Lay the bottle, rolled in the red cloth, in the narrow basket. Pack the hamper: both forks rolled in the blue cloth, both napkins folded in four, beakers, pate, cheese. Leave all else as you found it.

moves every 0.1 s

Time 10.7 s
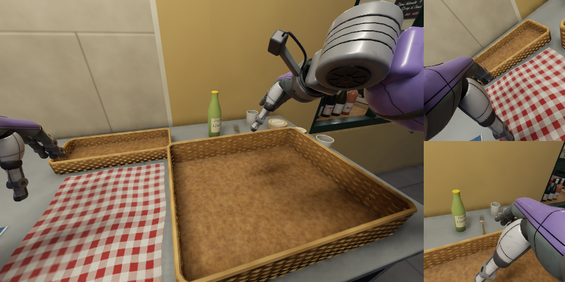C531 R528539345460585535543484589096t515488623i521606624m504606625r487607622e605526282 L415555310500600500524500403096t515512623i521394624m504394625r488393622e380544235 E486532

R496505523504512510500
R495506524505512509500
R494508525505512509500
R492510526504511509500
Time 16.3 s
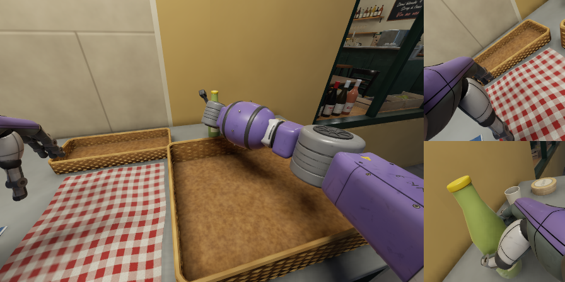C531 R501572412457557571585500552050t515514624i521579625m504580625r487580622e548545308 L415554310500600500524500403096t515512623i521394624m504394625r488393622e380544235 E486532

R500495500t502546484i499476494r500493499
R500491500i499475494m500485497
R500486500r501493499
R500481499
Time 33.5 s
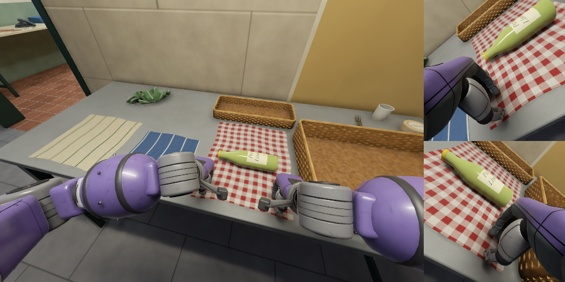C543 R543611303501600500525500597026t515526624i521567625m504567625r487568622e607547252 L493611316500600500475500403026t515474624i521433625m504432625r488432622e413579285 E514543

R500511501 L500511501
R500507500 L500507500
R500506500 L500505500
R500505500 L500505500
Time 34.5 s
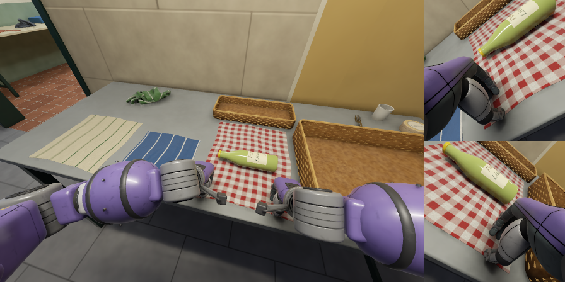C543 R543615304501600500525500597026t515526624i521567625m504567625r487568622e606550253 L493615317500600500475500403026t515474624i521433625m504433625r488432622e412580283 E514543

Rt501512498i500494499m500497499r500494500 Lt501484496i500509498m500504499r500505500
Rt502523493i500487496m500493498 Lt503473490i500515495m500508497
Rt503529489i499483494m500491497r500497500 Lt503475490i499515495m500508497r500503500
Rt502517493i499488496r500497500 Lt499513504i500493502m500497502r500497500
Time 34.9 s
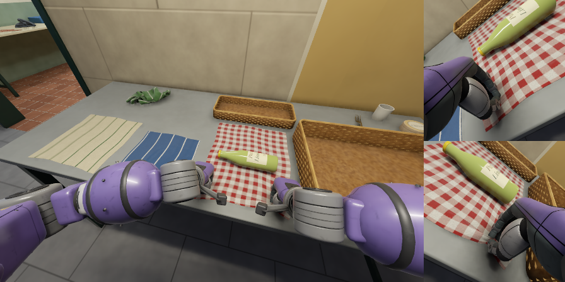C543 R543615304501600500525500597004t516542620i521559623m504562624r487563622e606550252 L493615316500600500475500403000t517454618i521444622m504439623r488437622e412580283 E514543

Rt500503500i500495499m500498500r500497500
Rt500501500i500495499r500497500 Lt499515506i501493503m500497503r500499500
Rt500500501i500496500r500497500 Lt499505502i501496502m500498502
Rt500502500i500495499m500498500r500497500 Lt499502501i500498501r500504500
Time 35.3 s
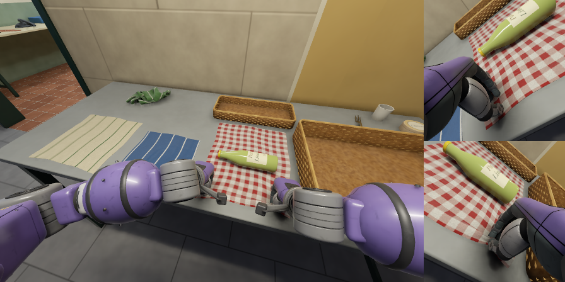C543 R543615304501600500525500597000t516544620i521558624m504560623r487559622e606550253 L493615316500600500475500403013t516466624i521438625m504438625r488436622e412580283 E514543

Rt500501500m500498500 Lt500491498i500503499m500502499r500506500
Rt501509496i500491497m500495499r500498500 Lt502480493i499510497m500505498
Lt504471487i499516494m500509497
Rt502519491i499485494m500494498 Lt504470483i499518492m500510496r500502500
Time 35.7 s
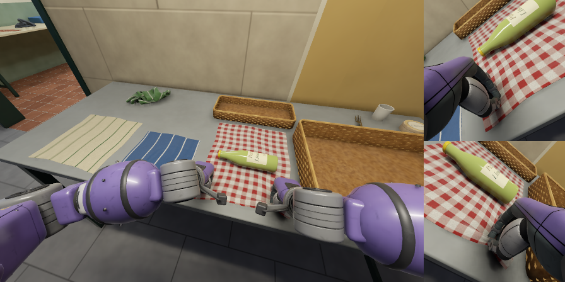C543 R543615304501600500525500597000t516544620i521557624m504556623r487556622e606550253 L493615316500600500475500403000t516452619i520443623m504443623r488441622e412580283 E514543

Rt503522489i499483493m501494498r500499500 Lt504476486r500502500
Rt503520490i499484493r500498500 Lt500515506i501496502m500497503r500499500
Rt502518492i499484494 Lt500511505i501497501m500496503r500501500
Rt502521490i498482493m500495498r500498500 Lt501499500i500504499m500500501r500503500
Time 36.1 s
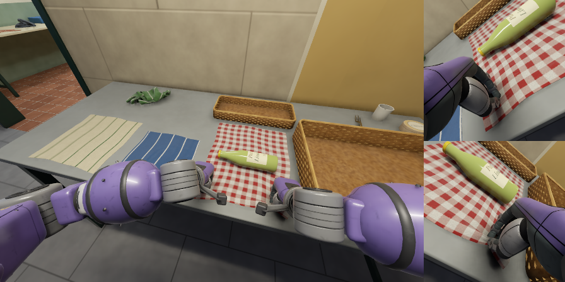C543 R543615304501600500525500597000t517545620i522557624m505554623r487555622e606550253 L493615316500600500475500403000t515454621i521443624m504444624r488442622e412580283 E514543

Lt500505502i500500501m500500501r500501500
Rt502520490i498482493r500498500 Lt500506502
Rt501517492i498484494m500496499 Li500500501
Rt503527484i498477490m500492497r500498500 Lt500499501i500502501m500503501r500505500
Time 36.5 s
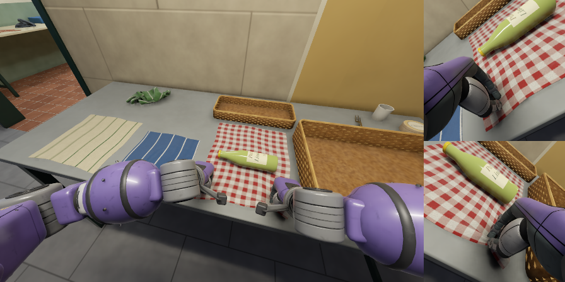C543 R543615304501600500525500597000t517545621i521557625m504553623r487552622e606550253 L493615316500600500475500403001t515460623i521444624m504445624r488443622e412580283 E514543

Rt504531481i498475488m500491496
Lt500497501i500503501m500504501r500506500
Rt505532480i499474488r500499500 Lt500496500i500504500m500505500r500506500
Rm502492496 Lt500495500i500505500m500505500
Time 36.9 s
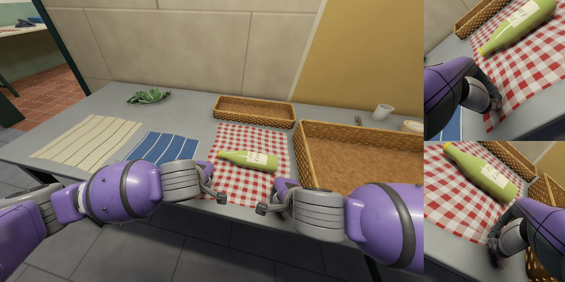C543 R543615304501600500525500597000t516546621i521557625m503551623r487551622e606550253 L493615317500600500475500403000t515458625i521447626m504449626r487450622e412580283 E514543

Rt505532480r500499500 Lt500495500i500506499m500505500
Rt505533480i498474487m501491496r500499500 Lt500494499i500504499m500501499
Lt502480492i499513495m501506497
Rt504533479i498473487r500499500 Lt505462481i497524489m501511494
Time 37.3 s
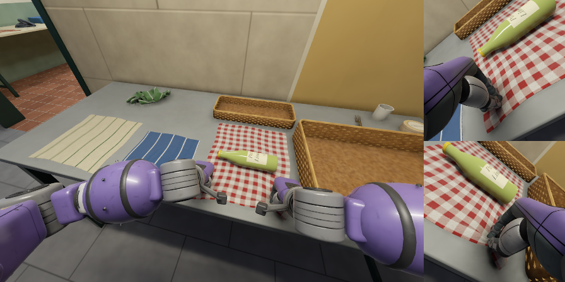C543 R543615304501600500525499597000t517545622i522557626m504551624r487550622e606550253 L493615317500600500475500403000t515457625i521448626m504452625r488453622e412580283 E514543

Rm501490495 Lt507454472i497529484m501515492
Rt504534479r500499500
Lt507456473i496527485
hold
hold
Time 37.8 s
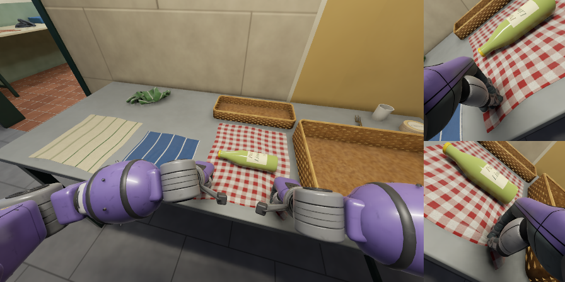C543 R543615304501600500525499597000t517545622i521556626m506551624r487549622e606550253 L493615316500600500475500403000t514452624i522450626m504454625r488453622e412580283 E514543

Ri498472486
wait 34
L499500500
L499497500
L500495501
L501494500501500500500t507459474i496527485m501512492
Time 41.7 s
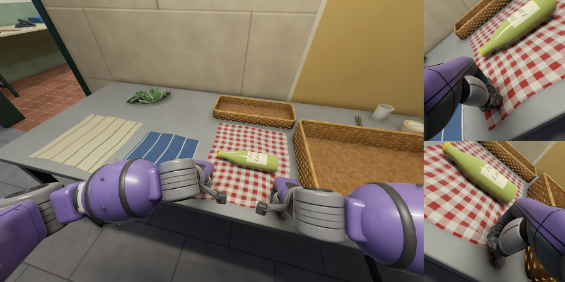C543 R543615304501600500525499597000t517545622i521556626m506551624r487549622e606550253 L493614316500600500475500403000t514452624i522450626m504454625r488453622e412580283 E514543

L501496499502500500500t505473485i497517491m500503496r499494501
L501499498502500500500t502502498i499496499m500488500r500486501
L501503498t501523501i500483501m500475503r499478500
L501505499t500527501i501480501m499480502r500483500
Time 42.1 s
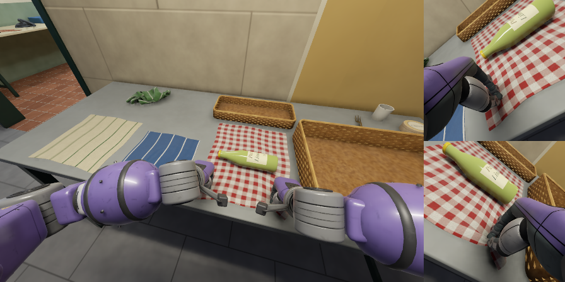C543 R543615304501600500525499597000t517545622i521556626m506551624r487549622e606550253 L493613316500600502475502403000t515456623i522443626m504442625r487439623e413580283 E514543

L500507500t500523501i500484500m500485500r501491499
L500506501t500510500i499493499m500495499r501494499
L500504501
Lt500503501
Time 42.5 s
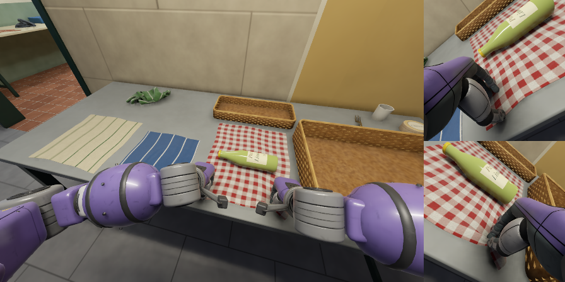C543 R543615304501600500525499597000t517545622i521556626m506551624r487549622e606550253 L494615316500600502475502403034t515477624i522428626m504428626r488429622e413581283 E514543

Li499500500
hold
Lt501500500i500502500m500501500r500503500
Lm500502500
Lt501497500i500504500m500503500r500502500
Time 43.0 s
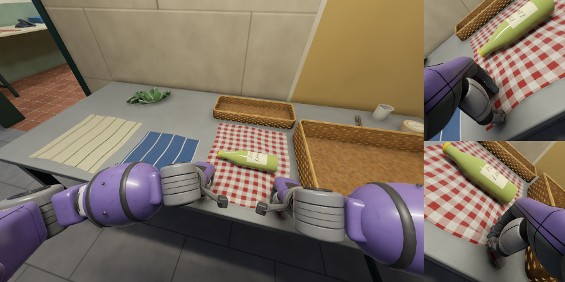C543 R543615304501600500525499597000t517545622i521556626m506551624r487549622e606550253 L494615316500600502475502403033t515477624i521429626m504428626r488428621e413581283 E514543

Lt501493499i500505499m500502499r500506500
Lt502479495i499512497m501506498
Lt504468489i499517495m501509497r500506500
Lt502478492i500512496
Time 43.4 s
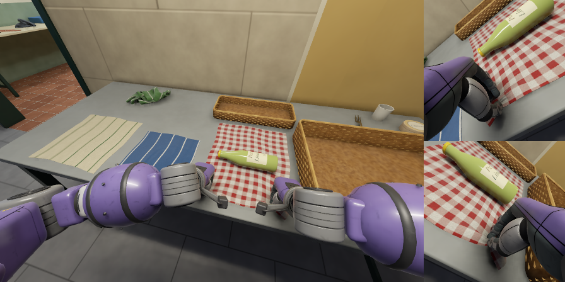C543 R543615304501600500525499597000t517545622i521556626m506551624r487549622e606550253 L494615316500600502475502403005t516458620i520441623m504435624r488435621e413581283 E514543

Lt500495499i500504499m500504500r500504500
Lt500503502i500502500m500500501r500504500
Lt499504502i500501500
Lt499508503i500498501m500498501r500499500
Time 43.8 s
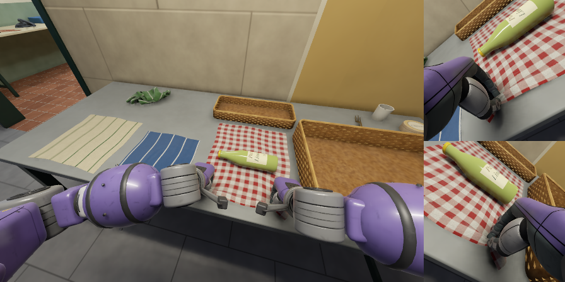C543 R543615304501600500525499597000t517545622i521556626m506551624r487549622e606550253 L494615316500600502475502403002t516457620i521442623m505439624r488440622e413581282 E514543

Lt499513504i500494502m499496502r500495500
Lt499513503i500493502r500495500
Lt499511503i500493502m500496502
L500502500500500500500t500510502i500495501m500497501
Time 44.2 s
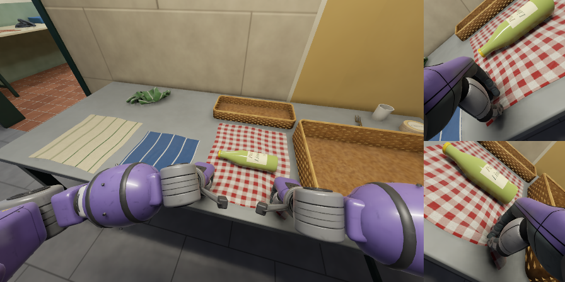C543 R543615304501600500525499597000t517545622i521556626m506551624r487549622e606550253 L494615316500600502475502403015t515467623i521436625m504436625r488435622e413581283 E514543

Lt500504501i500500501m500501500r500501500
Li500502500
Lt501495499i500504499r500505500
Lt502482495i500511496m500505498r500506500
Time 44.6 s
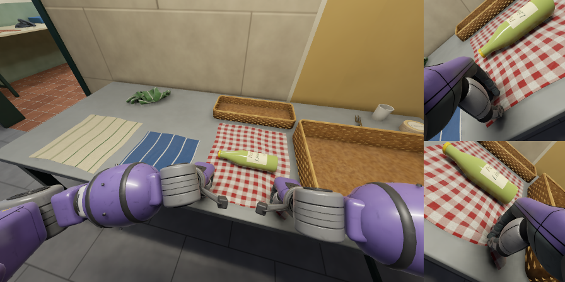C543 R543615304501600500525499597000t517545622i521556626m506551624r487549622e606550253 L494615316501600503475503403019t515469624i521435626m504436625r488436622e413581283 E514543

Lt503471489i500516494m500508497
Lt504471486i499516493m501509496
Lt502481491i499512496r500502500
Lt503477487i499516494m500505498
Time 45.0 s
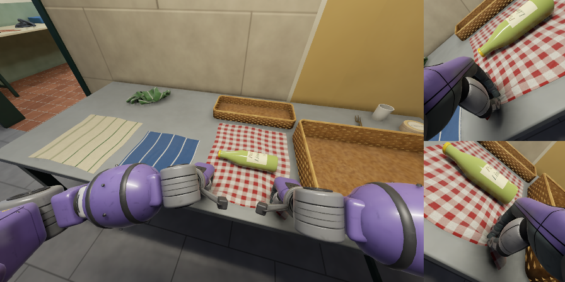C543 R543615304501600500525499597000t517545622i521556626m506551624r487549622e606550253 L494615316500600502475502403000t516455620i520442623m504444622r488441622e413581282 E514543

Lt503477488r500502500
Lt504472484i500520492m500507498r500502500
Lt505472483i500521491r500502500
Lt504472482i497522490m501508497r500503500
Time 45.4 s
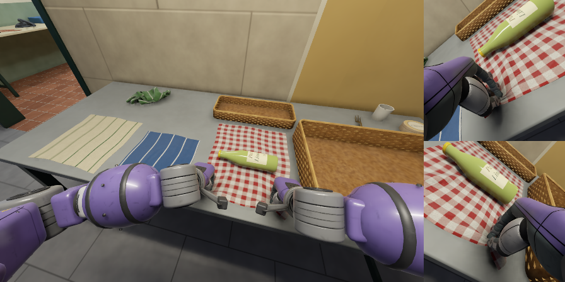C543 R543615304501600500525499597000t517545622i521556626m506551624r487549622e606550253 L494615316501600503475503403000t515452620i522443624m504445623r488444622e413581282 E514543

Lt504472482m501509496r500503500
Li500523490
Li500524489
Lt507472482
Lt506471482m500511495r500501500
hold
L500502500
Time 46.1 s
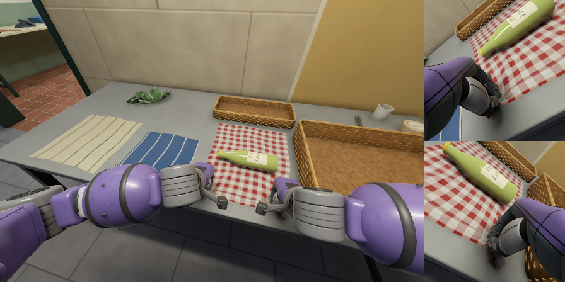C543 R543615304501600500525499597000t517545622i521556626m506551624r487549622e606550253 L494615316501600503475503403000t515451620i522443625m505444625r488448622e413581282 E514543

Lm501512495
Li497524489
Lm500512494
Lt506471482r500501500
Lt506470481i496524488m500512494
R500501500 L500499501
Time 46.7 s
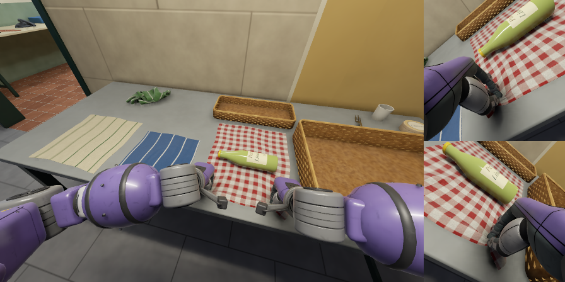C543 R543615304501600500525499597000t517545622i521556626m506551624r487549622e606550253 L493615316501600503475503403000t515451620i523443625m503446624r488448622e413581282 E514543

R501494502 L501493504498500500500r500501500e503495507
R502486505 L502486507497500500500e505492511
R502482507 L502482508i496525488
R501483507 L502482508
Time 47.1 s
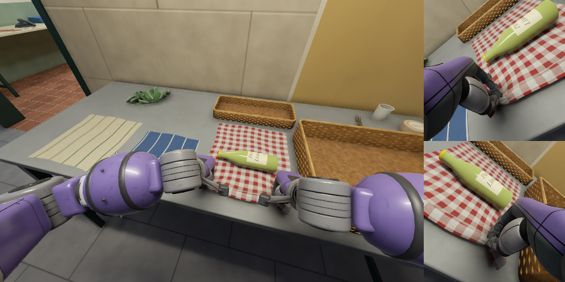C543 R544609306501600500525500597000t517545622i521556626m506551624r487549622e607547253 L494609318501600500475500403000t515451620i523443625m503446624r488449622e414578286 E514543

R502484508 L502483508
R502483509 L503483509t506470481
R503483510r500499500e502487502 L503484510
R503484511 L502484511i497526487
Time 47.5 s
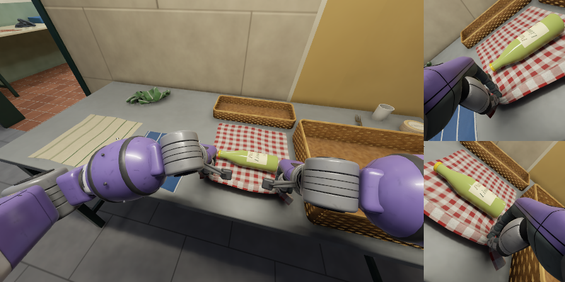C543 R545602309501600500525500597000t517545622i522556626m506551625r487548622e607542254 L495602322500600500475500403000t515450620i522443626m503445625r488449622e416576289 E514543

R503485512 L503485512m502512494
R503485513 L504485513
R503485514 L504485514
R504486515 L503486514
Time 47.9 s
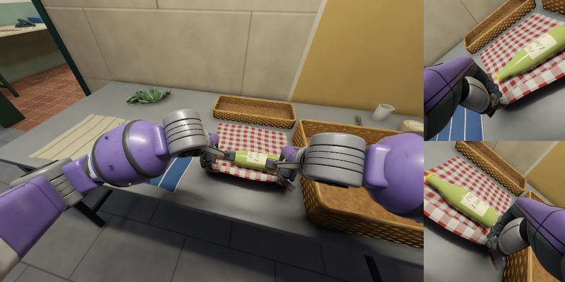C543 R546595315501600500525500597000t517545622i522556626m506552625r487548622e606539255 L497595328500600500475500403000t516450620i523442626m505445625r488449622e419573293 E514543

R504487515 L503487515
R504488515 L504489515
R504491515 L504491516
R504493516e498492504 L504492516
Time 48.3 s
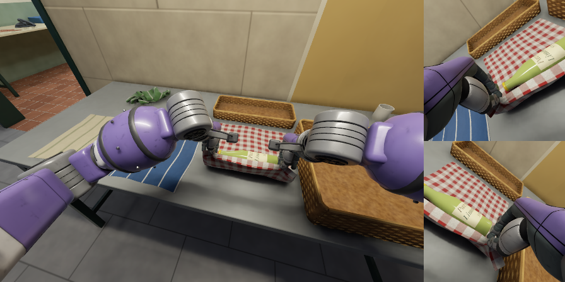C543 R548591322501600500525500597000t517545622i522556626m506552625r487548622e606536256 L498591335500600500475500403000t516450620i523442626m506445625r488449622e422571296 E514543

R504494517 L505493517
R504494517501500500500 L504495517e506492507
R504495516 L504496516
R503496514 L503496514
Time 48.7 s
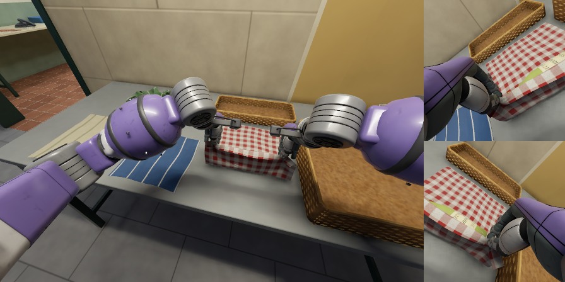C543 R550588329501600500525500597000t517545622i522556626m506551625r487548622e604534259 L500588342500600500475500403000t516450620i523442626m506445625r488449622e425568299 E514543

R502498508 L502498507
hold
hold
L500500500
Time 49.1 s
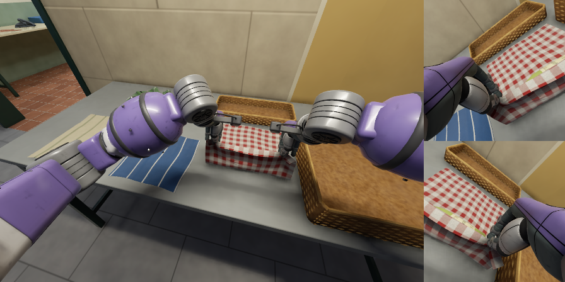C543 R550588330501600500525499597000t517545622i522556626m506551625r487548622e604534259 L500588343500600500475500403000t516450620i523442626m506445625r488449622e426567300 E514543

hold
hold
R502502508 L502502509
R505504517 L504504517
R505506521 L505505521
